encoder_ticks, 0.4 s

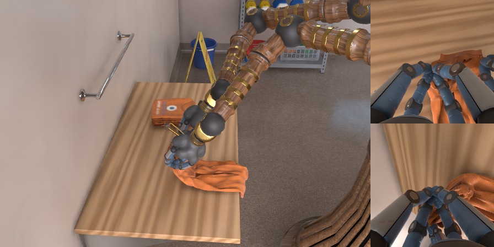R joints 38 74 -113 104 31 -61 -46, 762 -100 123, 58 7 -81, -58 74 -35, 3, tips 0 -9 182, 11 -1 183, -1 13 181, -7 2 182. L joints -55 88 125 98 -37 -52 46, 784 37 125, 53 -24 -81, 35 -81 47, 0, tips 0 12 179, 12 -2 180, -1 -7 180, -13 -1 179. Torso joints 455. Base. Camera 642 1136 1080, 6 -82 -57, -100 -6 -3
2486,2894,760,3231,2398,1351,1519,3,0,-9,182,11,-1,183,-1,13,181,-7,2,182,1419,3049,3469,3164,1627,1459,2569,0,0,12,179,12,-2,180,-1,-7,180,-13,-1,179,455,0,0,2048

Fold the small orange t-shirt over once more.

2511,2845,743,3285,2232,1286,1619,0,0,21,161,-32,0,151,0,-26,152,35,0,152,1376,3021,3481,3230,1808,1418,2501,0,0,-13,162,-24,0,153,0,28,151,22,0,154,455,0,0,2048
